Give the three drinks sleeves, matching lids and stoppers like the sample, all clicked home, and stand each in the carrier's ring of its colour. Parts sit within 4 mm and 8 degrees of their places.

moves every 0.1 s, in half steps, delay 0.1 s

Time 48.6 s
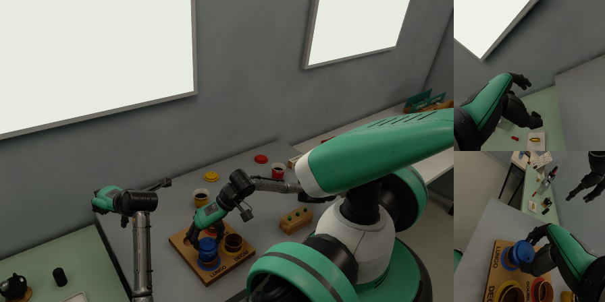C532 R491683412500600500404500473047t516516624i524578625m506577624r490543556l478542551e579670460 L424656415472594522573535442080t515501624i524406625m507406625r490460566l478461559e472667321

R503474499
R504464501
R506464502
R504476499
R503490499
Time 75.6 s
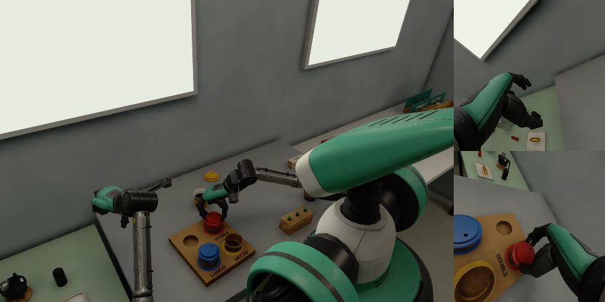C532 R494690448500600500403500525047t515514624i523576625m506575624r490543556l478542551e595671465 L424657415472594522573535442080t515501624i524406625m507406625r490460566l478461559e473667321

Ri500494499m499493498
hold
hold
hold
R500498500t500512499i500495500m500494499
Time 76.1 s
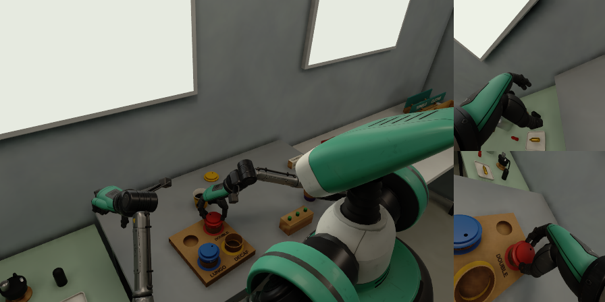C532 R494690448500600500403500525047t515514624i524576625m506575624r490543556l478542551e595671465 L424657415472594522573535442080t515501624i524406625m507406625r490460566l478461559e473667321

Rt500505500i500498500m500498500
R500496500t500499500i500501500m500501500
Rt500499500
R500496500t500498500i500502500m500502500
R499490502499500502500t500498500i500503500m500502500
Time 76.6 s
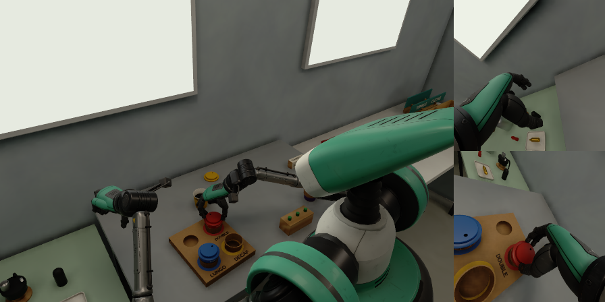C532 R495690448500600500403500525050t515512625i524577625m506576624r490543556l478542551e594671465 L424657415472594522573535442080t515501624i524406625m507406625r490460566l478461559e473667321

R500474519503502510500t500496500i500505500m500505500
R500460540507504517500t500492500i500511500m500511500r500498504l500499501
R500464570509506522500t500487500i500515500m500516501r500499504l501498505
R500478596511506523500t500490500r500498507l500499504
R498492607509508516500t500495500m501507500l500499503
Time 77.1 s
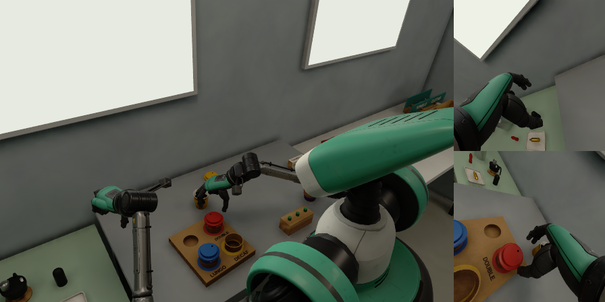C532 R494683456490599504404489527070t515503625i524589625m506588625r490541559l478540553e599669468 L424657415472594522573535442080t515501624i524406625m507406625r490460566l478461559e473667321

R495498611507508509500m501503500r500499505l500499504
R493502610505508504500r500500502l501499504
R493504610506508502500r500500502
R493508610504510501500
R495510611502510501500e492482512
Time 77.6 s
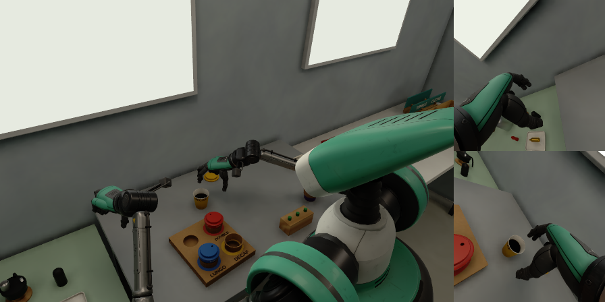C532 R493682485483598511408480533082t515498625i524595625m507595625r490540565l479539559e605666471 L424657415472594522573535442080t515501624i524406625m507406625r490460566l478461559e473667321

R493512610501510498500
R493516610499508496500
R490518611493508489500
R491524607487508483500
R492534588484508479500
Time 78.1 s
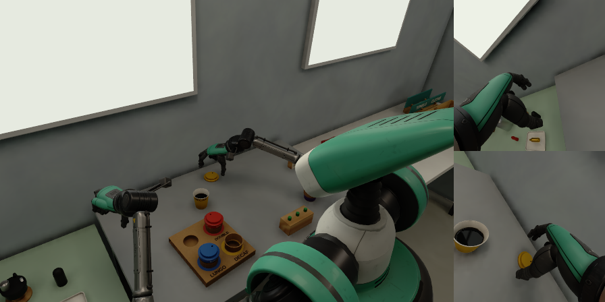C532 R491686514487599510410484540082t515498625i524595625m507595625r490540566l479539559e597661473 L424657415472594522573535442080t515501624i524406625m507406625r490460566l478461559e472667321

R492540563483506481500
R495526532490502488500
hold
R501500498
hold
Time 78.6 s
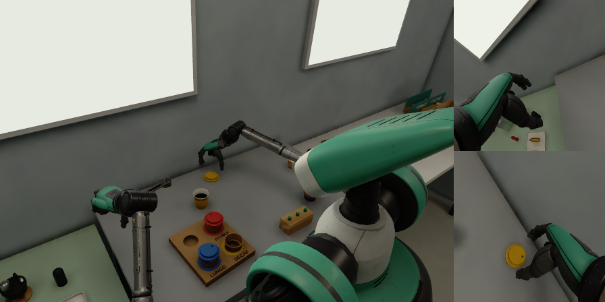C532 R491693528500600499410501544082t515498625i524595625m507595625r490540566l479539559e582653472 L424657415472594522573535442080t515501624i524406625m507406625r490460566l478461559e472667321

hold
hold
hold
hold
R500504500t500499500i500499500
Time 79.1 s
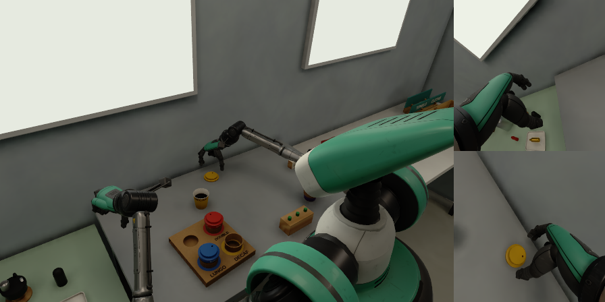C532 R491693528500600499410500544082t515498625i524595625m507595625r490540566l479539559e582653472 L424657415472594522573535442080t515501624i524406625m507406625r490460566l478461559e472667321

R498524499t500505500i500493500m500494500
R494546498t500511500i500488500m500489500
R494554500i500487500m500488500
R496548501t500510500i500488500m500488500
R498538499t500509500i500495500m500489500
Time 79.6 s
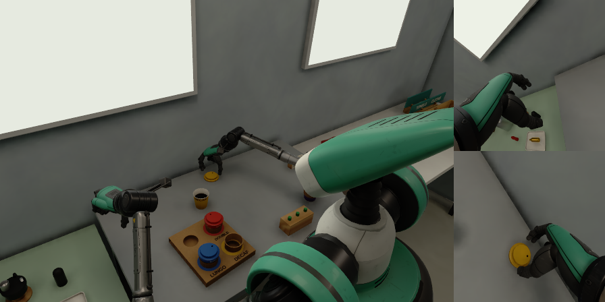C532 R490701527500600499410501544063t515507625i524583625m507586625r490540566l479539559e581655471 L424657415472594522573535442080t515501624i524406625m507406625r490460566l478461559e472667321

R503528499t500509500i500495500m500495500
R503514499t500498500i500499500m499500500
Rt500503500i499497500m500498500r500500499
Rt501507499i499496499m500495499r500500497l500500498
R502512501t501511498i499495499m500494499l501500497
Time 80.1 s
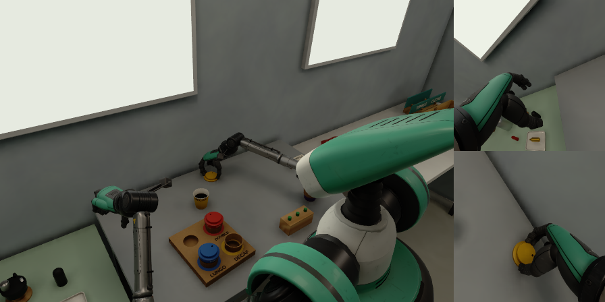C532 R489706527499600500410499544050t515512625i524576625m506579625r490540566l479539559e580657469 L424656415472594522573535442080t515501624i524406625m507406625r490460566l478461559e473667321

Rt501511499r500500497
Rt501513499i500494500m500492500r500500497l501501497
Rr500500497
Ri500493499r500500497l500500498
Rt500513499r500500497l500500498
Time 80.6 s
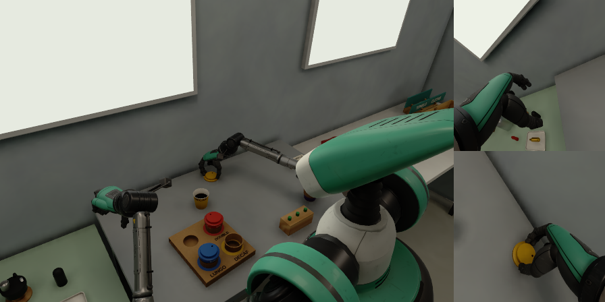C532 R489706527499600500410499544049t515513624i524575626m506578625r490540561l479540555e580657469 L424657415472594522573535442080t515501624i524406625m507406625r490460566l478461559e473667321

hold
hold
Rt500514498m500492499r500501498l500501498
hold
R503502497
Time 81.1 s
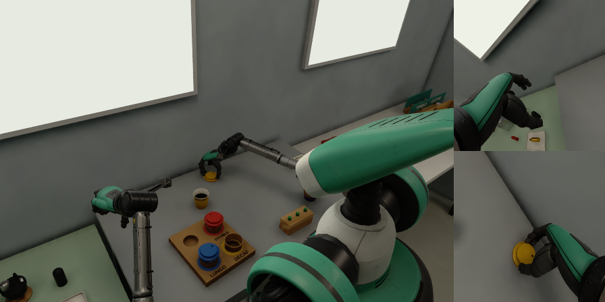C532 R489706528499600500410499544049t515512624i524574625m506577625r490540558l479540552e580657469 L424657415472594522573535442080t515501624i524406625m507406625r490460566l478461559e473667321

R503482492497498497500i499494499r499501499l500501499
R499456480494492500500
R494436457490486503500
R491434435489480502500t501513499i499493499m500495499r500502499
R490438422487476502500
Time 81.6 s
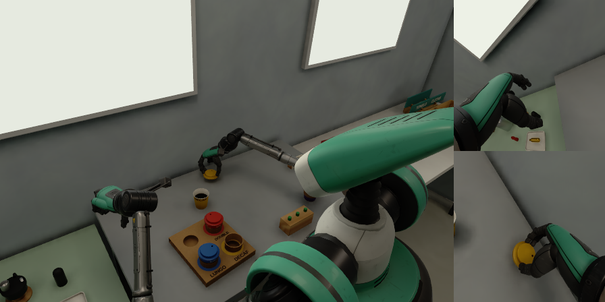C532 R489699523499600497408500540047t515513624i524575625m506575625r490541556l478542551e582656471 L424657415473594522573535442080t515501624i524406625m507406625r490460566l478461559e472667321

R489444418486476504500e511496506
R488450415486476504500
R488458419488478504500
R491472431489482502500
R493486449491488501500
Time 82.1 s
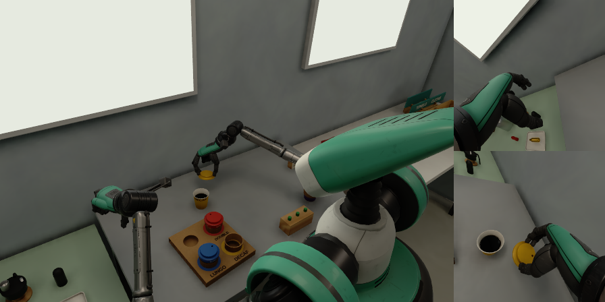C532 R485685502497599486402500520047t515513624i524575625m506575625r490543556l478542551e585656472 L424657415472594522573535442080t515501624i524406625m507406625r490460566l478461559e473667321

R497494473
hold
hold
hold
hold
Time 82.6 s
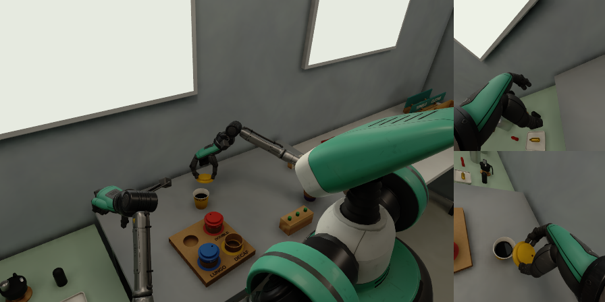C532 R484683495498598482401500515047t515513624i524575625m506575625r490543556l478542551e584657471 L424657415472594522573535442080t515501624i524406625m507406625r490460566l478461559e473667321

hold
hold
R500500500
R497506490
R489518464
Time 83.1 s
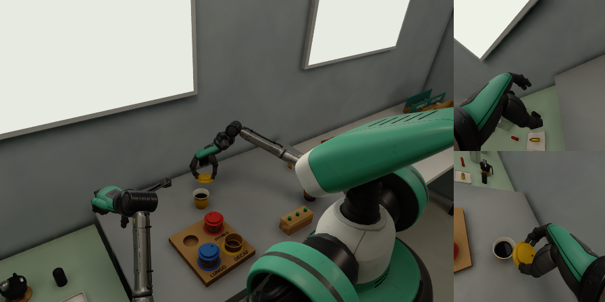C532 R484683495498598482401500515047t515513624i524575625m506575625r490543556l478542551e584657471 L424657415472594522573535442080t515501624i524406625m507406625r490460566l478461559e473667321

R483528445
R487528447
R494518462
R498508476
R498502482502500501500
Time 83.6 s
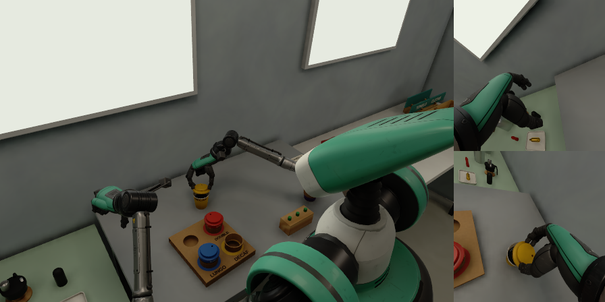C532 R481688485498598482401500515047t515513624i524575625m506575625r490543556l478542551e585662469 L424657415472594522573535442080t515501624i524406625m507406625r490460566l478461559e473667321

R498502482506500500500
R500504483515500499500
R500506487525500496500
R499508491525500496500
R499506497516500497500
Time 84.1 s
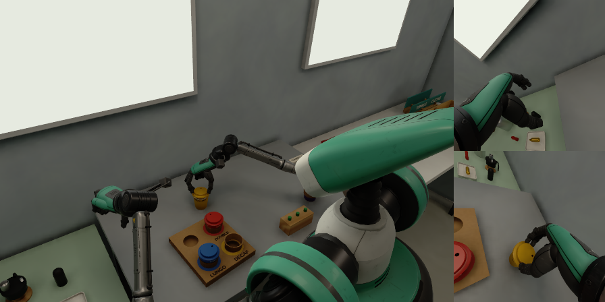C532 R481689481499600492401500515047t515513624i524575625m506575625r490543556l478542551e586663468 L424657415472594522573535442080t515501624i524406625m507406625r490460566l478461559e473667321

R499510502505500498500
R501520503499500496500
R502534501498500495500
R502550501496500492500
R501560503497500490500
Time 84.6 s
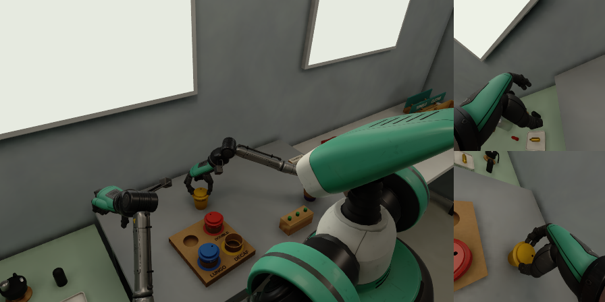C532 R481691481500600499401500515047t515512624i524574625m506575624r490543556l478542551e585663468 L425656415472594522573535442080t515501624i524406625m507406625r490460566l478461559e473667321

R503562503
hold
hold
hold
hold
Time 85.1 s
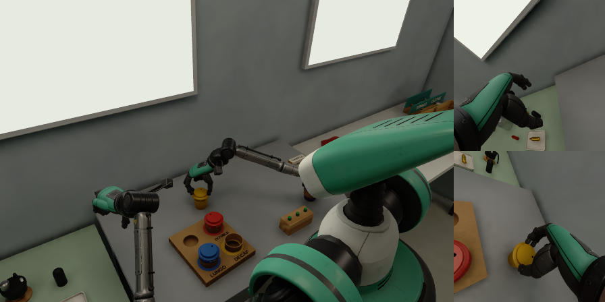C532 R480691481500600499401500515048t515510624i524572624m506573623r490543556l478542551e584663468 L425656414472593522573536442080t515501624i524406625m507406625r490460566l478461559e473667321

hold
hold
R508542503496500492500
R508526503498500495500
R506510502499500496500
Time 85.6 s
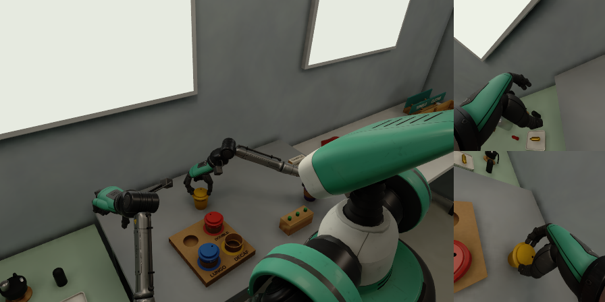C532 R480691481500600499401500515048t515511624i524573625m506573623r490543556l478542551e585663468 L425656414472593522573536442080t515501624i524406625m507406625r490460566l478461559e473667321

R504496501501500498500
R504486501
R502474501t500513499i499493499m500494499
R503456499500494500500
R505442491500488500500e495472513
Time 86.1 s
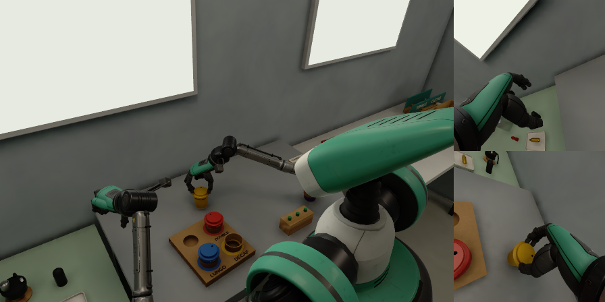C532 R481688481500600499401500515047t515513624i524575625m506575625r490543556l478542551e585662469 L424657415472594522573535442080t515501624i524406625m507406625r490460566l478461559e472667321

R513426477498480499500
R524420457498472499500
R537430439500468500500
R546444425500468500500
R550462414498466499500
